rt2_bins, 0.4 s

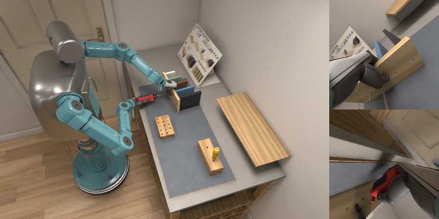R 459 40 70, 99 15 -6, -16 85 -51, 35, tips 8 20 123, 22 69 125, 4 73 126. L 618 28 88, 4 3 -100, -98 -18 -4, 8, tips 15 -42 121, 23 -65 127, 11 -66 127. Base. Camera 302 -980 1219, 16 61 -78, 97 -26 0

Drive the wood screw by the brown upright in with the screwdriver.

0 129 128 128 128 128 128 200 128 128 128 128 128 128 128 128 128 128 128 128 128 128 128 255 128 128 128 128 128 128 128 128 128 128 128 128
